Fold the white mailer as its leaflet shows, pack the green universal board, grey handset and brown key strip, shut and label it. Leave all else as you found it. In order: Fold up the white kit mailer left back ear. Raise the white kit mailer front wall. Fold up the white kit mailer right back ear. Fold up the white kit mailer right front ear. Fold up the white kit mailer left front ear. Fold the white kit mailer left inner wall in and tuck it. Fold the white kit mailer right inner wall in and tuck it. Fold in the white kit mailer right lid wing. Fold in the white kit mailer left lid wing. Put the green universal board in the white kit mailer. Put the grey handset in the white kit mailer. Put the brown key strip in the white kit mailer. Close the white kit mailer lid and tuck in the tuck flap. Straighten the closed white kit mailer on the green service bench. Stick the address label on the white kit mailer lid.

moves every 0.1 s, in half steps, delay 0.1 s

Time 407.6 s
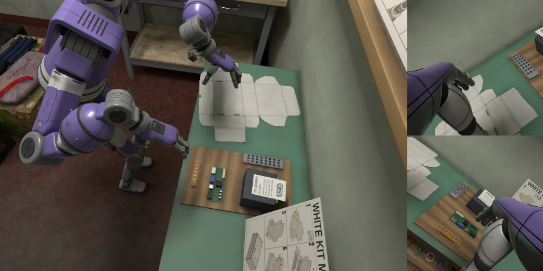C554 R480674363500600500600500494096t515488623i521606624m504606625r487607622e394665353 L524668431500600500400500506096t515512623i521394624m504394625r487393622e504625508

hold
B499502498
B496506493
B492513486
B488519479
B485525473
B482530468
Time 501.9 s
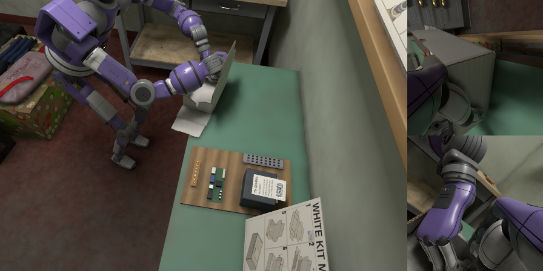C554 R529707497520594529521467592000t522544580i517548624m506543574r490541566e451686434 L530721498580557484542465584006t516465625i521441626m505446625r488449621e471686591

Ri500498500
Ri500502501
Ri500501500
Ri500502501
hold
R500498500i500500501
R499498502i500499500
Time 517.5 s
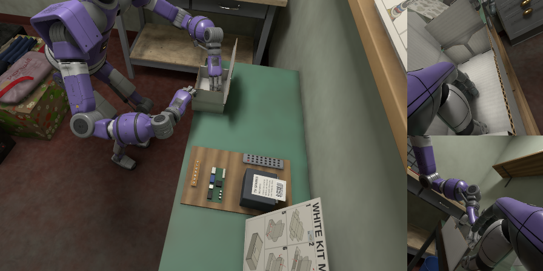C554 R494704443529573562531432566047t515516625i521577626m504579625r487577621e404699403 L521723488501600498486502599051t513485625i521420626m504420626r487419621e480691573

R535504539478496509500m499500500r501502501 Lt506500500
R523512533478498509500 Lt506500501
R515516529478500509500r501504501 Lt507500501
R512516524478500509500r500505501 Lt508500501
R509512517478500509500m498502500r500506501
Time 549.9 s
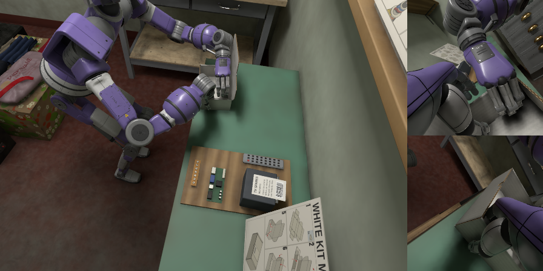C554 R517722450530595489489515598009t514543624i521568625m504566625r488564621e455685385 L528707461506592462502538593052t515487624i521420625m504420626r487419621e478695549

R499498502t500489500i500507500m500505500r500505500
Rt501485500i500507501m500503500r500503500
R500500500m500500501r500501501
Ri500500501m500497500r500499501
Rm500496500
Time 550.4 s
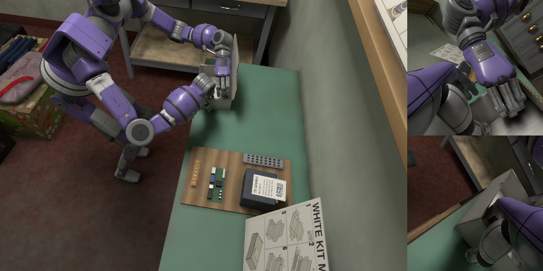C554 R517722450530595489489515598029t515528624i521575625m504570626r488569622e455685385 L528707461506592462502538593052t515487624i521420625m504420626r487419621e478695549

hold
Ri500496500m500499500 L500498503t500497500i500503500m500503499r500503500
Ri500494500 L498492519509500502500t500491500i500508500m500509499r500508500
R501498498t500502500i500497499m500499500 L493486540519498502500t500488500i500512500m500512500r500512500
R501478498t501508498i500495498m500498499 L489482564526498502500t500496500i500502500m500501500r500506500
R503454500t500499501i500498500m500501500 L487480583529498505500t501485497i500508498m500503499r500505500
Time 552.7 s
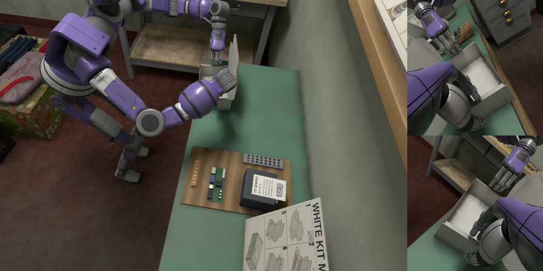C554 R523705447500600500499500600025t515526624i521568626m504567625r488568622e465677389 L523705512500600500499500600026t515474625i521433625m504433625r488432621e470679578

hold
hold
R501502496 L500504497
R500506493 L499506494
R501510496 L499510494
R500512500 L501512498
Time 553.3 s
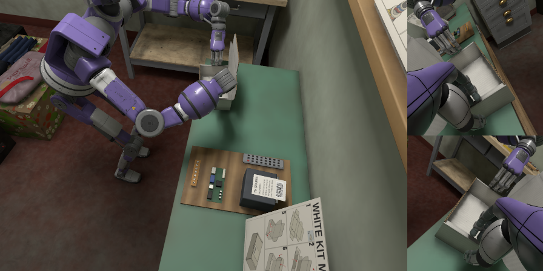C554 R522705447500600500499500600025t515526624i521568626m504567625r488568622e465677389 L522706511500600500499500600026t515474625i521433625m504433625r488432621e470679577

R500514500 L500516500i500500501
R500518500499500502500 L502522501i500499501
R501524498 L502528501
R501528498 L500532503m500499501
R501528496i501502501 L502532504i500496502
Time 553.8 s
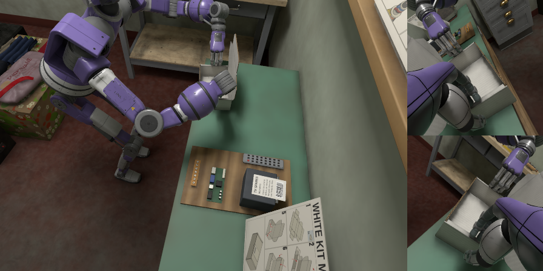C554 R522706447501600501499499600024t515526624i521566625m504567625r488568622e464678389 L522706510501600498499502600025t515474625i521435624m504434624r488432621e470680577

Ri501503501
Rm500501501 L501530506i500495503m500497502
L501530506506500502500i500494503
R501522496t500502500i500501501m500499501r500498500 L501528506
R501502496t500505499m500500501 L502510504i500493502m499497501
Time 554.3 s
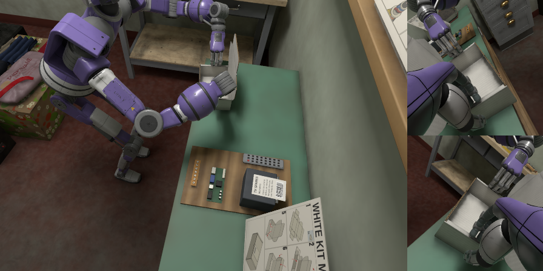C554 R523707447501600502499498600024t515526624i521566624m504567625r488568622e464678389 L522707510501600497499503600025t515474625i521435625m504434625r488432621e469680577

R499480494496502502500t501514496i500496499m500497499 L502490501506498502500i500493502
R502462491497508500500t502523493i500489497m500493498 L502482484504490501500i500493501
R504454485500516497500t502521493i500488497 L503478467501478498500i500499500
R505466476500526497500t501511496i500493498m500496499 L505486454500470497500i500503499m501501500
R509482469501536498500t498482506i500507503m500504502 L508496450498466499500i500504499
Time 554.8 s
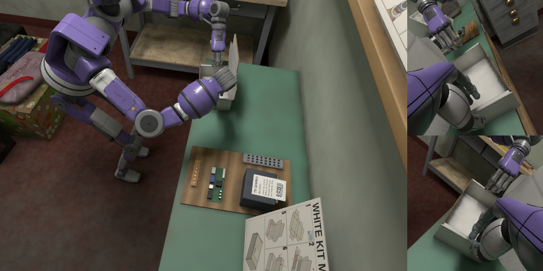C554 R523700445501600500505500600000t517547619i521557623m504561624r488566622e464676388 L523704508499600499492501600030t515474625i521428627m503431626r488432621e471680576

R509490464502540497500t499481506 L507502448497466500500i500503499
R509490464501540496500 L507504448496466499500m500501499e508512483
R508488466501540496500t500494501 L505522454497466498500
R508490466502538497500 L503546467498470499500
R508490466502538497500 L500570480500478500500
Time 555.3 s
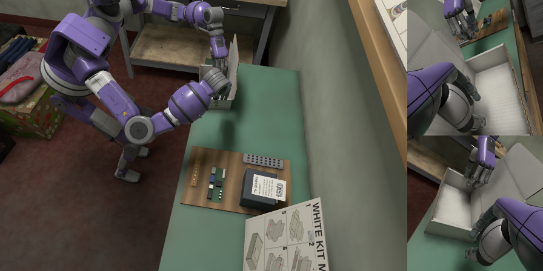C554 R525697437504600500538498592020t515529625i521564626m504565625r488566622e458676380 L525705495501600497462503592027t515474625i521432626m504433625r488432621e473683572

R513490467501538498500e478492476 L502578491500484500500
R527488471499536502500 L500570497500488500500
R549490475500532507500 L500556500498492499500
R577494491499520517500 L500542500
R590496513499508524500 L500530500
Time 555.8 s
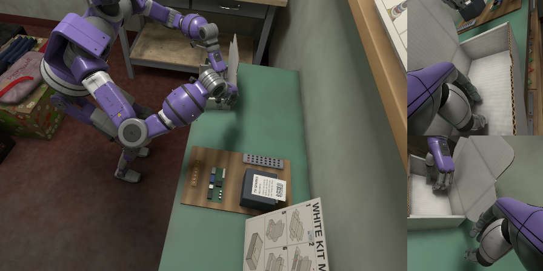C554 R531694428503600500566498575020t515529624i521564626m504565625r488566622e456674377 L525722492501600497449503586027t515474625i521432626m504433625r488432621e467690570

R567496551499500527500 L499522502
R527500571501498521500 L499522502502500501500
R491502551508500503500 Lt500499500
R469504514515502486500
R457506490520504477500
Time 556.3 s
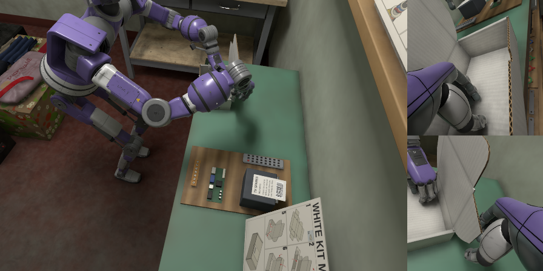C554 R542693439486599502568508573020t515529624i521564626m504565625r488566622e471668392 L525723492502600497448503586027t515474624i521432626m504433625r488432621e467691570

R457508490520502477500
R465510496520500477500i500499499
R472510501521498479500i500498499 Lt500498501
R478510503520496480500i500497499
R479512504520496477500i501498499
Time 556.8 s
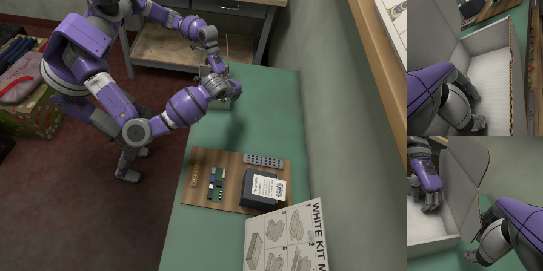C554 R533694438506598519568481571021t515529624i521566625m504565625r488566622e455680380 L525723492502600497448503586027t516474624i521432626m504433625r488432621e467691570

R481512505520496477500i501498499
R479512504521496479500
R481512505520496480500 L499522502t498498500
R481512508519496479500
R480514520520496477500
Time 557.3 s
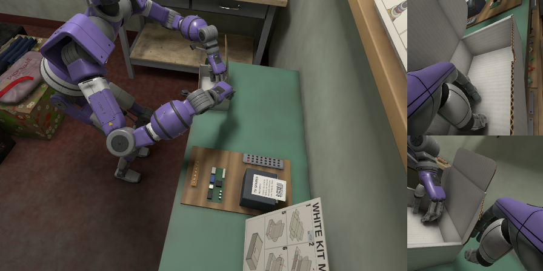C554 R529696440525590537560456567020t515529625i521565625m504565625r488566622e441690377 L525723492501600497448503586026t516474625i521432626m504433625r488432621e467691570

R479514531520498477500
R481512545519500479500i501499501e461536518 Lt497499500
R485508556517500481500
R500502570512500487500
R516498578506500492500i500502501
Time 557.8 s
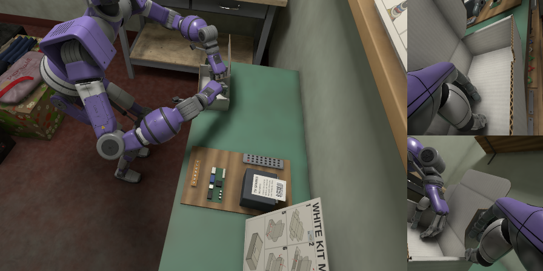C554 R524698449541576550549435559019t515529625i521562625m504565625r488566622e430699381 L525723492501600497448503586026t516474625i521432626m504433625r488432621e467691570

R530494573 Lt497499500
R536494555i499501500
R539496537
R533498525
R523500513
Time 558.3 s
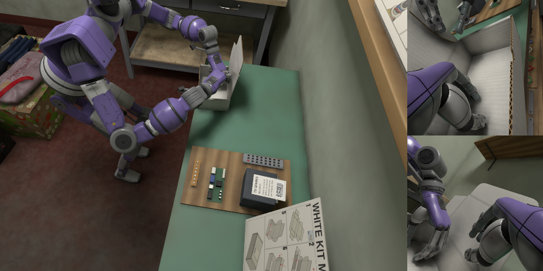C554 R530696464543573553546432557020t515529625i521564626m504565625r488564621e439702391 L525723492501600498448503586026t516473624i521432626m504433625r488432621e467691570

hold
Rr499503501 Lt497500500
hold
R500502497r499504501 Lt498498500i500503500m500502500r500502500
R484504488502496501500 Lt500496499i500503499m500501500
R465504473502494501500 Lt501487497i500508498m500503499r500502500
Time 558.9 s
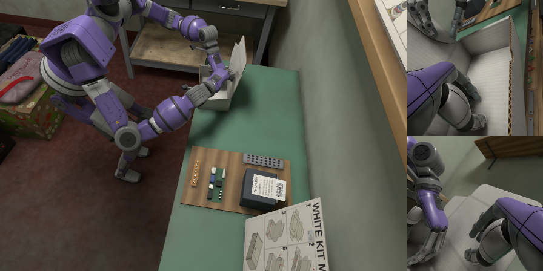C554 R533696466543573552546432557020t515529625i521564626m504565625r487565622e441702393 L525723492501600497448503586025t515473624i521433626m504433625r488433621e467691570

R448508456500492500500 Lt502477493i500512496m500505498
R439508441499492502500r500501500 Lt502473491i499513496m500506498
R440508430498492503500 Lm500505498
R450506434492494507500r500499499 Lt498516505i500490504m500496503
R467504465483498512500r500498500 Li501487505m500494504
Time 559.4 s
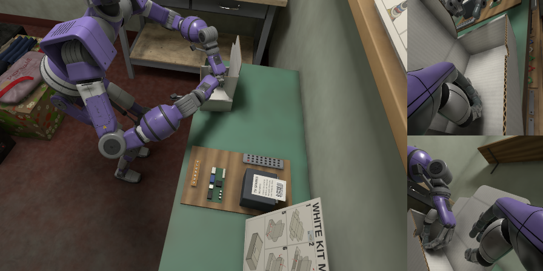C554 R520698454540574555543433560020t515529625i521564626m504565625r487568622e428700382 L525724491502600497448504586000t516454619i520446622m504440622r488435621e466691570

R484500501474502521500r500498500 L498510503i501484505m500493504
R494498521471504525500 L498492503t499514504i501485504m500493503
R497498523469504524500 L495466504t499514504i501486503
R496498522469504524500 L495432504
R496498522469506524500 L494408508500498500500t500501500i500503499m500502499
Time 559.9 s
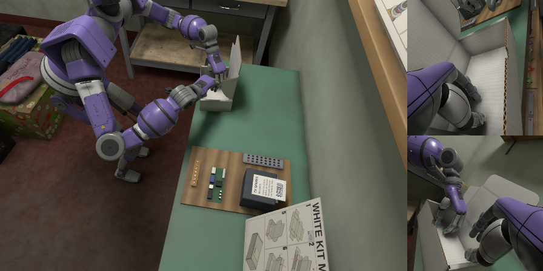C554 R514698452526589537554455571020t515529625i521564626m504565625r487565622e433693376 L525721492501600497448503586026t515472625i521430627m504433626r488435621e467690570

R495496524467506523500 L495408526500496500500t501497499i499507498
R498498526467506523500 L500418550501492498500t501496499
R502506537470508523500 L505442579501488498500
R511516548474510521500 L511462601502484497500i500501500m500501500
R523536563485514514500 L514476611502482497500
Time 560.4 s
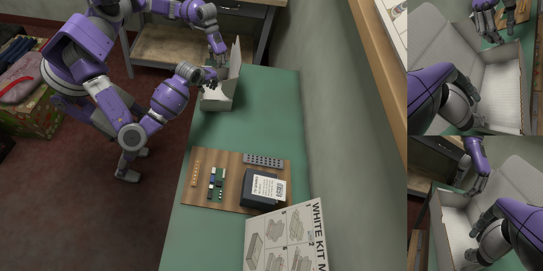C554 R513699457508599510564487576020t515529625i521564626m504565625r487565622e451687383 L524700502503600498444504583022t515472625i521435625m504434626r488435621e468681578

R534554568494514505500 L517478611502482497500
R527578548497510500500 L529478600502484501500
R515588524 L550480583502486507500
R505580506 L577488544499490517500
R503562502 L590494501501496526500
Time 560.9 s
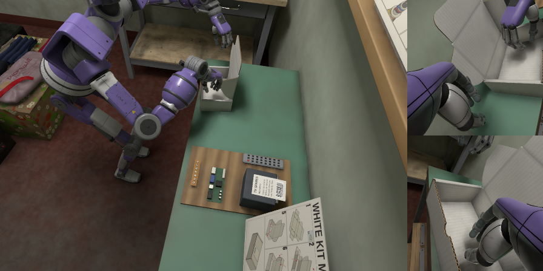C554 R518714470502600501571498570020t515529625i521564626m504565625r487565622e458692396 L531694528503600500432502573021t515471625i521435625m504435626r488435621e459669590

R503548500 L569496452499500527500
R500534500 L530498427499502522500
R497518498 L489500449495500504500
L466504485487498488500
R498518499 L458508506481496478500
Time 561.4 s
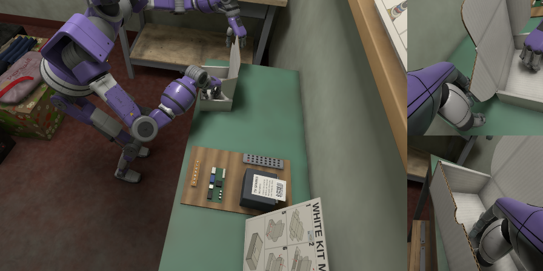C554 R519723470503600502571497570020t515530624i521564626m504565625r487565622e455695397 L542693520486599497432492573021t515471625i521435625m504435626r488435621e477673575

L457508507480498477500
L463508502480500477500i500502500
Rt500499501 L473508499480502477500
L477510497480502477500
L480510497481504478500i501504499
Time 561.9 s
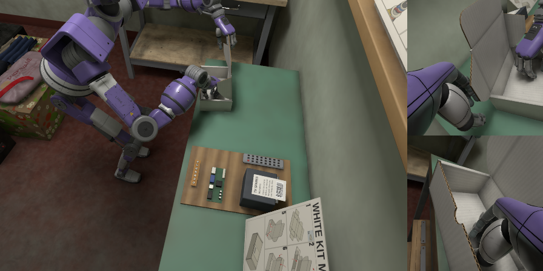C554 R519723470502600502571497570020t515530624i521564626m504565625r487565622e455695397 L534695520506598480432519571022t515471625i521433626m504435626r488435621e458675588

L481512495481504478500
Rt500498501 L481512495481504478500i501504499
L479512494481504478500i500504499
L480512490481504478500
L480514480481502478500
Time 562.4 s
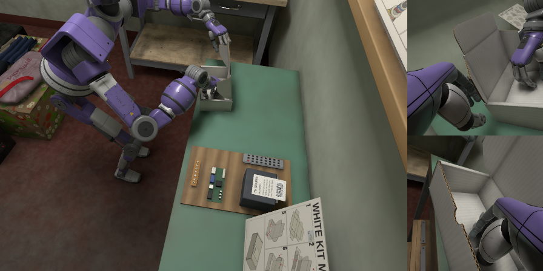C554 R519723470502600502571497570020t515529624i521564626m504565625r487565622e455695397 L529697518525590463440544567021t515471625i521436625m504435626r488435621e443681590

L480512470481500478500
L483510457481500478500
L487506445485500481500i500499500
L501502433488500486500
Rt500497500 L516496426493500492500
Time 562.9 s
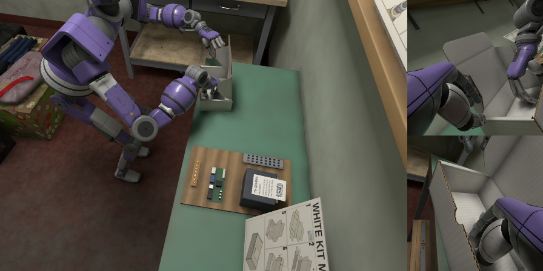C554 R519723470502600501571497570020t515529624i521564626m504565625r487565622e455695397 L524699509541576450451565558020t515471625i521439625m504435626r488435621e432694583

L529494432i500498501
L535492444m500498500
R498518499 L538494463i500499500m500497500
L533498477
L521500489m500499500
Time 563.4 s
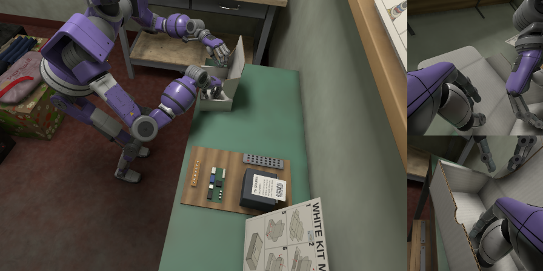C554 R519723470502600501571497570020t515529624i521564626m504565625r487565622e455695397 L531697494543573447453568556021t515471625i521436625m504435625r488436621e442701573

Rt500497502i500501500 Lr500497501
Lm500501500
hold
Rt500497501 Lr499496501
L508502499
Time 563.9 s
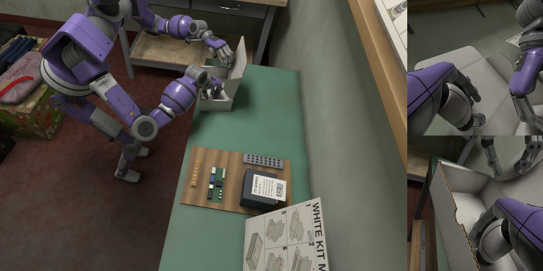C554 R519723470502600501571497570020t515529625i521565626m504565625r487565622e455695397 L533697492543573447453568556021t515471625i521436625m504435625r488436621e445701572

L513502500
L513500500r500496501
L503500502
L483502509500504500500e483498509
L461506518500506500500r499497501e463490525
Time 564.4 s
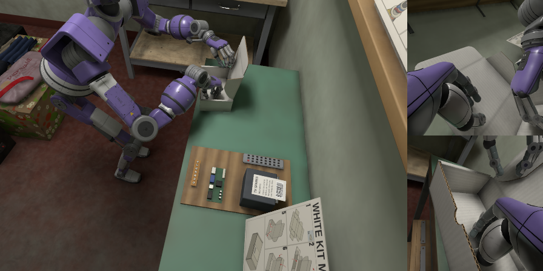C554 R519723470502600502571497570020t515529624i521565626m504565625r487565622e455695397 L534697493543573447453568556021t515471625i521436625m504435625r488434622e446701571

L445508536500508500500e446474544
Rt500496501 L438508551500510500500e434464553
L441506571500510500500r500501500e427464547
R500516497 L450502582r501502499e424474530
R498498496 L465488596500504503500r501503499
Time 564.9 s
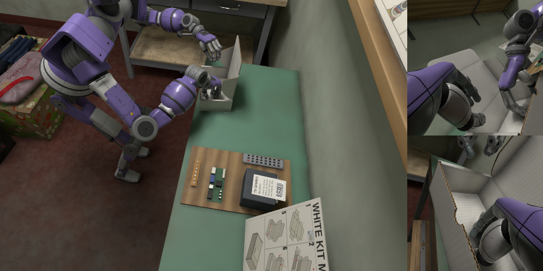C554 R519723470502600502571497570021t515529624i521565626m504565625r487565622e455695397 L520698506540573444458568560021t515471624i521436625m504435625r487432622e432695581

R498472493 L482474597
R499438492503498500500 L505464589510504507500r500501500
R498414489t500502499 L524462571519506512500
R498404486501500498500 L545460547528510516500
R493412482500506500500t500503499 L555468520529510517500
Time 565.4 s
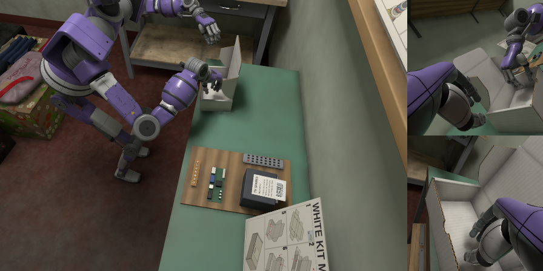C554 R518710468502600502571497571023t515527625i521565626m504565625r487565622e458691395 L520691527533579449456561566021t515471624i521436625m504435625r488435621e426687589

R488432473501514498500 L555472507529508517500
R484460465501522498500 L546476505526506515500
R479478461501524498500 L541480506522506514500
R479482461501526498500 L540480507519504512500
R479484461500526500500 L538482509520504510500
